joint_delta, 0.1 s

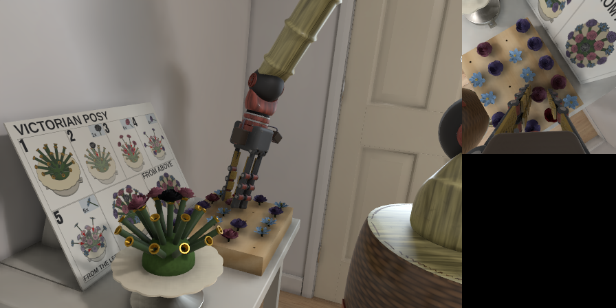R joints 33 1 41 106 29 32 -105, 452 -193 70, 18 18 -97, 73 -68 1, 35. Torso joints 135. Base. Camera 368 641 390, 11 -96 -25, -99 -14 7

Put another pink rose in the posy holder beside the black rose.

R501497496501495506505497 B500500500
